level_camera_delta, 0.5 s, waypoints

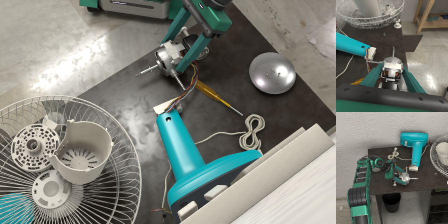R 11 840 464, -51 77 -37, -46 12 88, 73. Camera 901, 0 94 35, 100 0 0

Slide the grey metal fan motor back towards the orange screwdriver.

R506507485512461508490
